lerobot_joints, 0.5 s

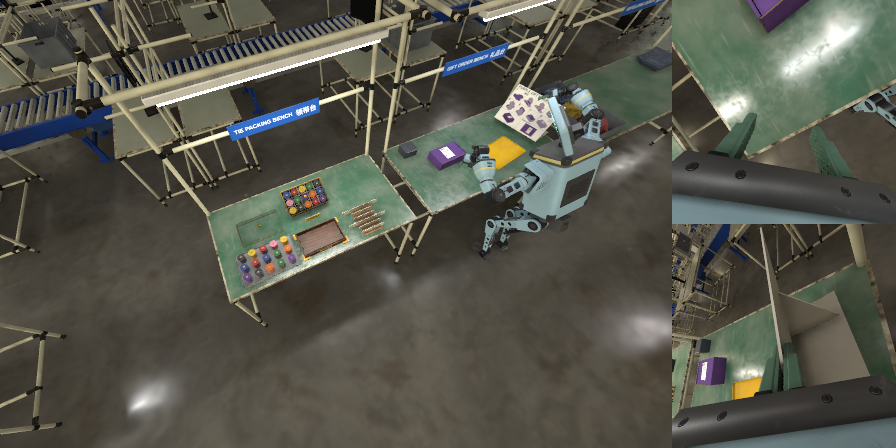R joints 127 58 -98 44 136 -65 -20, 678 -520 1088, 62 49 -62, 16 -85 -50, 3. L joints 111 101 -63 121 98 -97 -23, 348 500 1069, 22 0 -98, -68 -71 -16, 70. Torso joints 416. Base. Camera -499 1842 2548, 48 -19 -85, -42 -91 -4
{"right_j1.pos": 127.0, "right_j2.pos": 57.8, "right_j3.pos": -97.7, "right_j4.pos": 44.0, "right_j5.pos": 135.8, "right_j6.pos": -65.4, "right_j7.pos": -19.9, "right_grip.pos": 3, "left_j1.pos": 111.2, "left_j2.pos": 100.8, "left_j3.pos": -62.6, "left_j4.pos": 121.2, "left_j5.pos": 98.2, "left_j6.pos": -97.3, "left_j7.pos": -22.9, "left_grip.pos": 63, "t1.pos": 416.2, "forward.pos": 0.0, "left.pos": 0.0, "turn_left.pos": 0.0}

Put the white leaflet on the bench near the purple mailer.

{"right_j1.pos": 124.9, "right_j2.pos": 59.4, "right_j3.pos": -92.2, "right_j4.pos": 58.1, "right_j5.pos": 143.7, "right_j6.pos": -74.8, "right_j7.pos": -30.3, "right_grip.pos": 0, "left_j1.pos": 111.0, "left_j2.pos": 101.0, "left_j3.pos": -62.9, "left_j4.pos": 121.3, "left_j5.pos": 98.0, "left_j6.pos": -96.9, "left_j7.pos": -22.9, "left_grip.pos": 63, "t1.pos": 417.8, "forward.pos": 0.0, "left.pos": 0.2, "turn_left.pos": 0.0}
